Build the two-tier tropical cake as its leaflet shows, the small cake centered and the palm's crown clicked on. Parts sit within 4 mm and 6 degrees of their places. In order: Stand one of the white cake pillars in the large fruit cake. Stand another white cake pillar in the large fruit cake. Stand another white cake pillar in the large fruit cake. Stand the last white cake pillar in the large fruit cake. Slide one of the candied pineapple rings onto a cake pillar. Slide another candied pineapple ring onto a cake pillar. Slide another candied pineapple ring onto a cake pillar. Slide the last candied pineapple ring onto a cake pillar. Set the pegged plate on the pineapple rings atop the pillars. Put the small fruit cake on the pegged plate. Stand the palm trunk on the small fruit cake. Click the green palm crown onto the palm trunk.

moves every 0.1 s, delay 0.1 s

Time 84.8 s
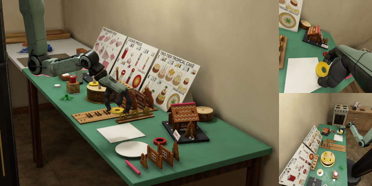C518 R476672732500600499597499474060t519515649i531594650m508594650r487550568e376636783

R500483549501502500500
R499487551501502500500
R497491552501502500500
R496493551501502500500
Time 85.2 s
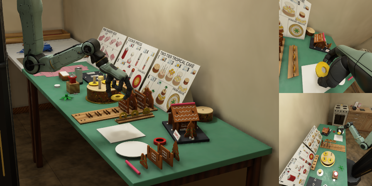C518 R476664754500600499596500470060t519515649i531594650m508594650r487551567e368636787

R494496550501502500500
R493499549501502500500
R493501548501502500500
R492502547
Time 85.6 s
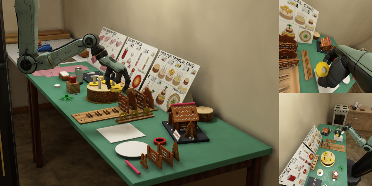C518 R473663777500600499594499467060t519515649i531594650m508594650r487551567e362636785

R490502546501501500500
R489502546501502501500
R488503545501502501500
R487503545501502501500
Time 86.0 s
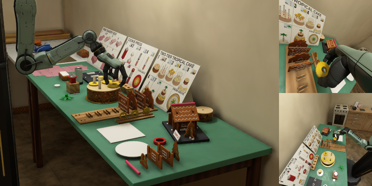C518 R469664797500600499593499464060t519515649i531594650m508594650r487551567e361636781

R486503546501502501500
R485502546
R483503547501501501500
R481503548501502501500
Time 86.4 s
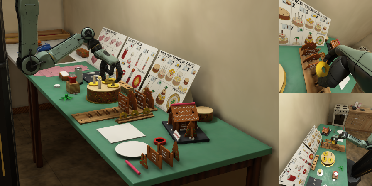C518 R463665818501600499592499461060t519515649i531594650m508594650r487551567e366636780

R480503548501502501500
R479503547501502501500
R479503545501502501500
R479504543500502501500
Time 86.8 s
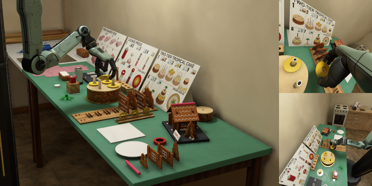C518 R453666839501600499590498457060t519515649i531594650m508594650r487551567e373636785

R482508535
R488512522501501502500
R494510511
R498504503
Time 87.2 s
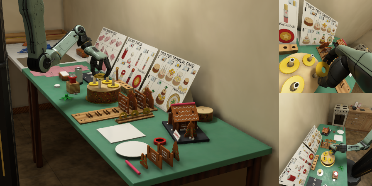C518 R447670852501600499589499455060t519515649i531594650m508594650r487551567e376636791

R500501500
hold
hold
R500509500
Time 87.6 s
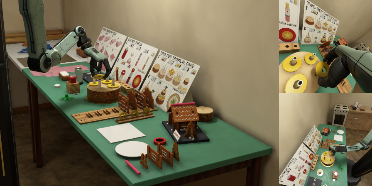C518 R446671853500600500589500455060t519515649i531594650m508594650r487551567e376636791

R500519500500500499500
R500523499
R500522500
R500521500
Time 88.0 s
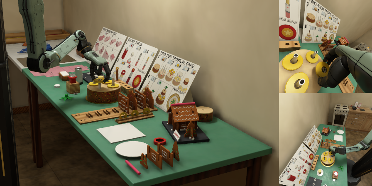C518 R446679853501600500589499455060t519515649i531594650m508594650r487551567e375636789

R500519500
R500514500
R499509500
hold
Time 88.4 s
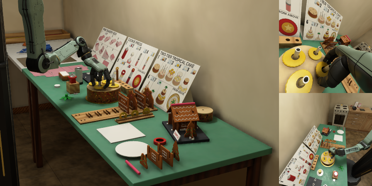C518 R447686853501600500589499455060t519515649i531594650m508594650r487551567e375636788

R500501499
hold
hold
hold
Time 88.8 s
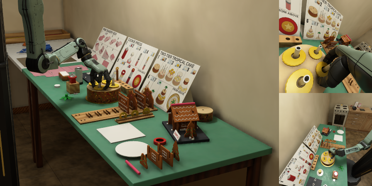C518 R446687853501600500589499455060t519515649i531594650m508594650r487551567e374636788

R500500500t500505500i500498500m500497500
R500501500t499500500i500499500m500499500
Rt500499500i500501500m500501500
hold
Rt501500500i500501500m500501500
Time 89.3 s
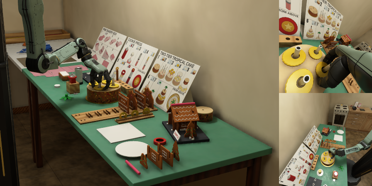C518 R446687853501600500589499455064t519513649i531596650m508596650r487551567e374636788

Rt500499500i500502500m500501500
Rt500496500i500506500m500506500r500500501
Rt500493500i500508500m500510500r500498506
Rm500510500r500499506
Rt500498500r500499507
Rt500501500m500502500r500499506
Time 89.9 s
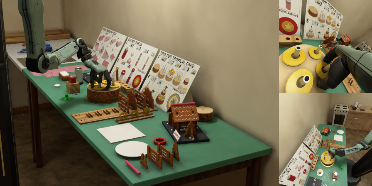C518 R446687853501600500589499455079t519507649i531603650m508606650r487549573e374636788

R500491500r500499505
R500480500m500499500r500500503
R500471501m500498500r500500502
R500467500499500500500
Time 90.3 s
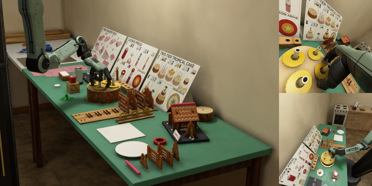C518 R446681853501600500589499455078t519508649i531604650m508607650r487548579e375636788

R503466495499499500500m500498500
R508466488500497500500
R515473475500496500500
R521484463500496500500
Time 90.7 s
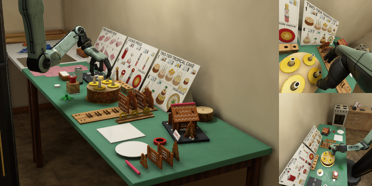C518 R449666849501600500591499458077t519508649i531604650m508604650r487548580e375636788

R524494457499496500500
R524501455499495500500
R523506455500495499500
R521507456500496499500
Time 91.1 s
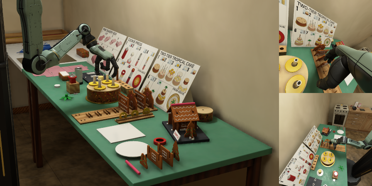C518 R459664830500600500594500465077t519508649i531604650m508604650r487548580e368636781

R520507457499496499500
R519507457499496498500
R519507457500496498500
R518507457500496499500
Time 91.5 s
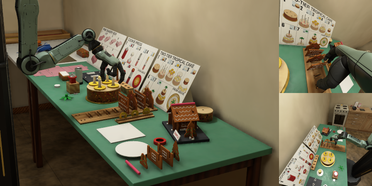C518 R468667810500600500596500472077t519508649i531604650m508604650r487548580e362636781

R517507457499496499500
R516507457499496499500
R516507456499496499500
R516507455499496499500
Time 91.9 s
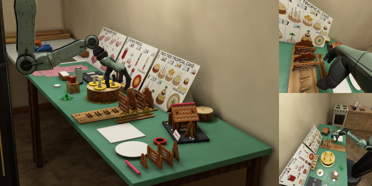C518 R475670791501600500598500479077t519508649i531604650m508604650r487548580e362636784

R516507455499496499500
R515507453499496499500
R514507451499496500500
R513508451500495500500
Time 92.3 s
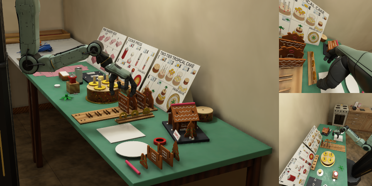C518 R482673770501600500599499486077t519508649i531604650m508604650r487548580e370636786

R513507451500495499500
R511506451499496499500
R510506451499496500500
R510507451499496500500
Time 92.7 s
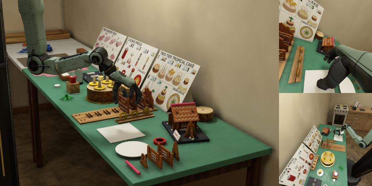C518 R487676748501600501600499493077t519508649i531604650m508604650r487548580e381636781

R509507450499496500500
R508507450499495500500
R508506450499495500500
R507506450499496500500
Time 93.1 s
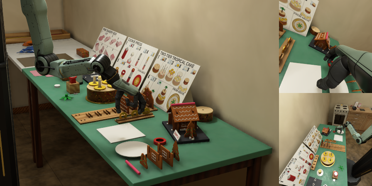C518 R491680725501600500600499501077t519508649i531604650m508604650r487548580e393633769

R505506450499496500500
R504507450500496500500
R504507451500496500500
R503511454499496499500
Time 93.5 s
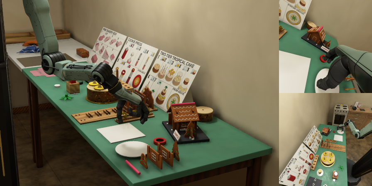C518 R493683703501600501600499508077t519508649i531604650m508604650r487548580e403627754

R502516460499496499500
R501519474499497500500
R500517488499498500500
R500511497
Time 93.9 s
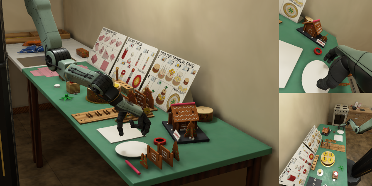C518 R493690688501600501599499514077t519508649i531604650m508604650r487548580e409620742

hold
hold
hold
Ri500501500
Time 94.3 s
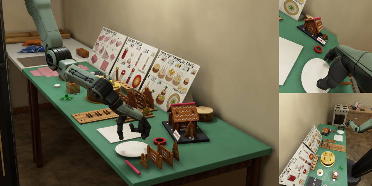C518 R493692687501600500599499514077t519508649i531604650m508604650r487548580e409620743

Rt500495500i500508498m500503499r500500501
Rt500479498i499524493m499516496r499499512
Rt499464490i497538485m498532490r497525544
Rt500459481i496535483m498540483r496578551
